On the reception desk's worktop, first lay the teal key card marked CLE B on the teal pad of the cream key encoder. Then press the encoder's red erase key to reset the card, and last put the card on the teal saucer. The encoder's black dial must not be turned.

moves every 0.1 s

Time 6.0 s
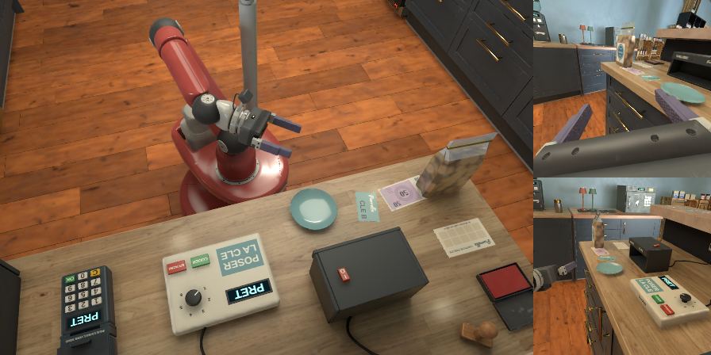C557 R519679393594514469474468409110e426674489

R500500499500500500489
R502499497499500501500
R505496495498501502480
R509493491496502504500
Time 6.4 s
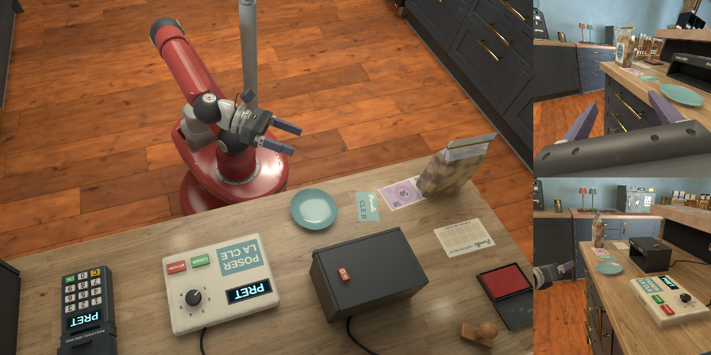C557 R520678392594515468474466410088e426674488

R513490486494504506489
R516488483491505509500
R518488481489506512489
R518488481489506513500
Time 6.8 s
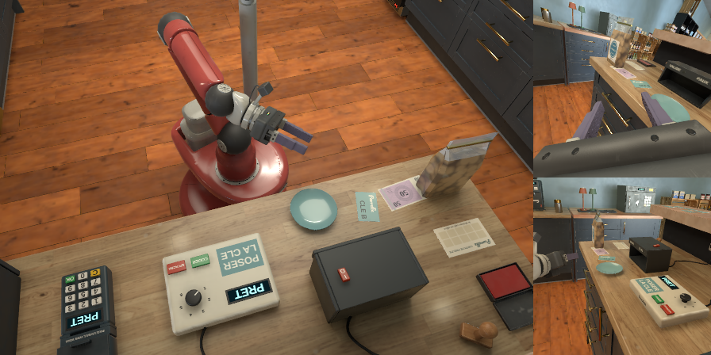C557 R526674386589521460474453416066e434668486

R518489481489506514489
R517491482489505514500
R516492482489505515489
R516493483490504515500
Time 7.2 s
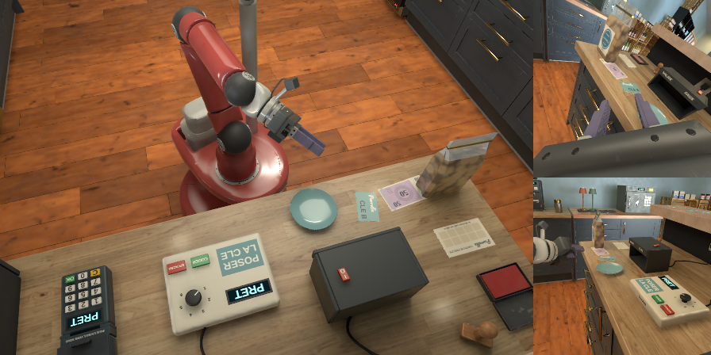C557 R534670378579533449481434428044e446662484

R516493483491504516489
R516494482492504516500
R517495482492504517489
R517496482492503517500
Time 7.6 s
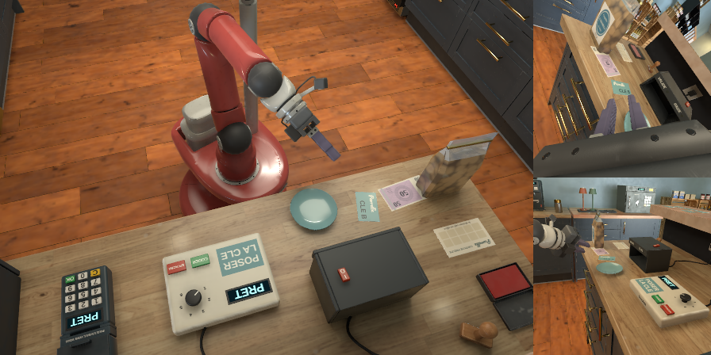C557 R541668371567544440495422437021e458658481

R517497482493502517500
R517498480494501517500
R519499478495501518500
R520502477496501518500
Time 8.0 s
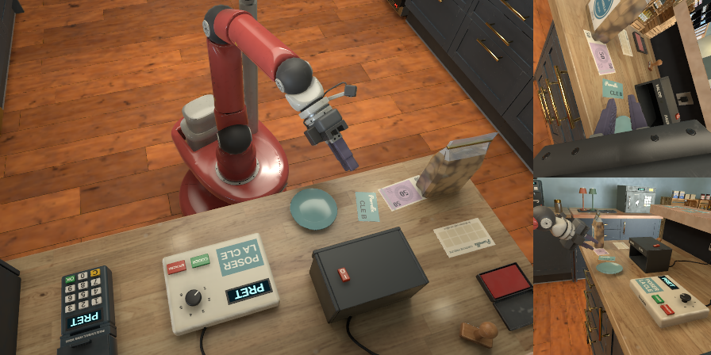C557 R548667364555553436511419443021e470654474

R520504477497501517500
R518506478498500514500
R515507480499500511500
R511507484499500508500
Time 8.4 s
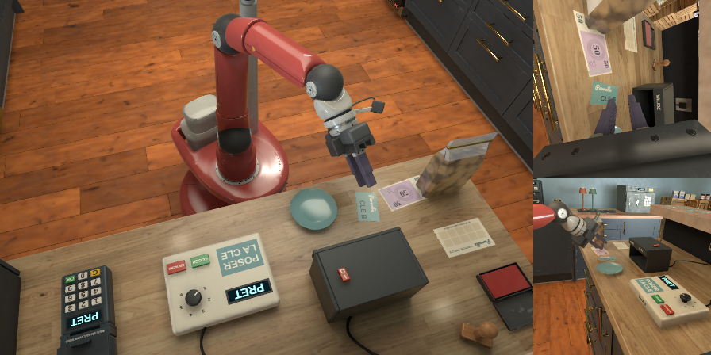C557 R556669355543561434528421445021e477652461

R508505489499500505500
R504503495500500503500
hold
R499499500
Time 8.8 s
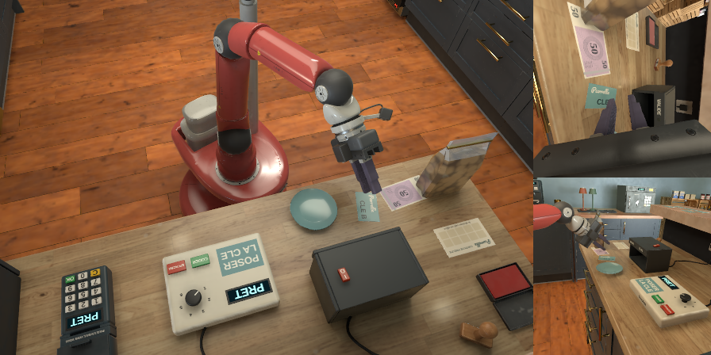C557 R558671352539563433532423446021e478652455

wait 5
R498499500
hold
R498499501
hold
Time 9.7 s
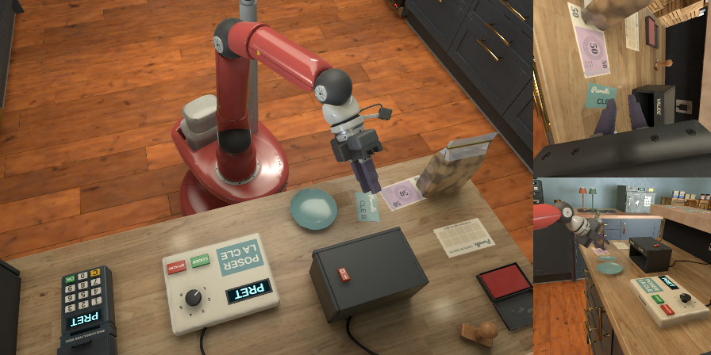C557 R558671352540563433532423446021e478652455

hold
R500509498
R501518496501499500500
R501521496
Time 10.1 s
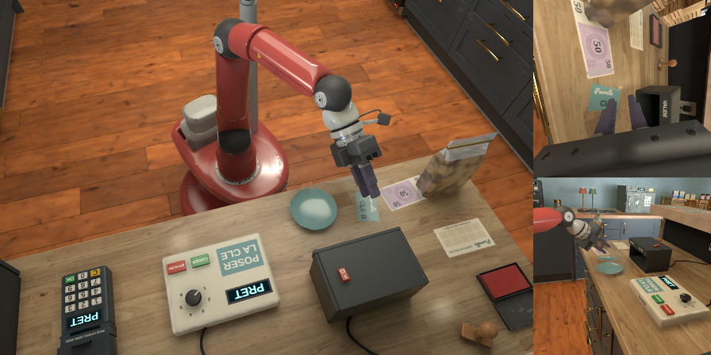C557 R558675352540564434533423445021e478652455

R500517497
R500512499500500501500
R500509500
R499507500
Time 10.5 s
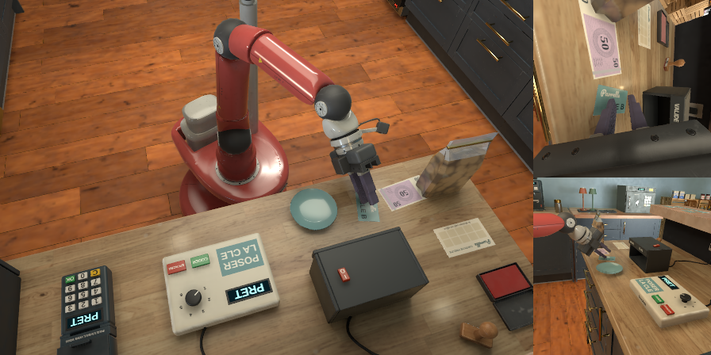C557 R559681351539564434534423445021e478652455

R498504500
R498502500
hold
hold
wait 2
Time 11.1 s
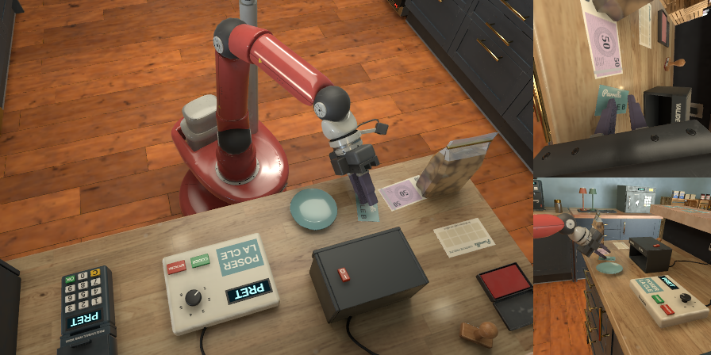C557 R559681351540564434533423446021e478652455

Re497500496
hold
R497502509501500500500
R493502521
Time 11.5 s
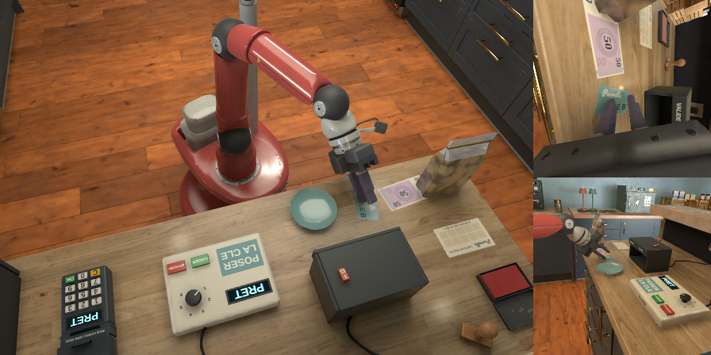C557 R558681352540564434533423446020e477652455

R490501528
R490502527
R492502523
R493502519
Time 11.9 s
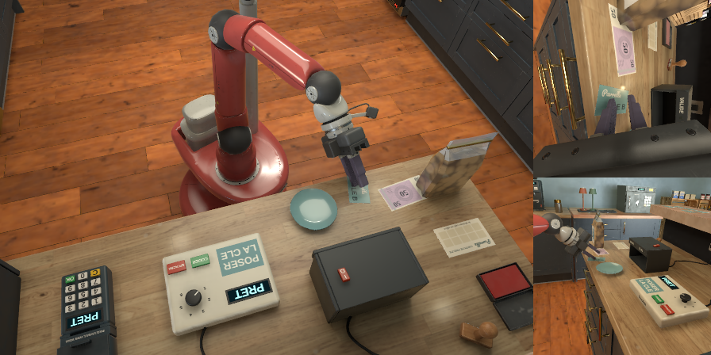C557 R555681363540564434533423445021e474653466

R494502513e493502510
R496501509
R498499504
R498495502
